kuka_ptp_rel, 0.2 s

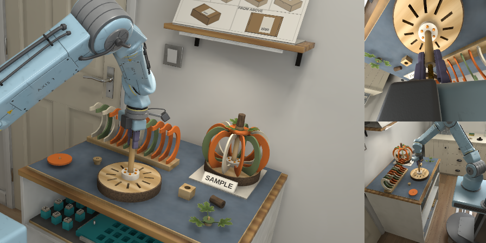R joints 42 45 46 101 -57 60 -150, 568 -110 159, 0 0 -100, 42 91 0, 17. Torso joints 592. Base. Camera -264 -664 610, 85 41 -34, 47 -87 12

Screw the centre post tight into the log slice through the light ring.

PTP_REL {A1 -0.61, A2 -0.37, A3 -1.01, A4 0.20, A5 0.95, A6 -0.74, A7 5.26}
GRIP(10.8)
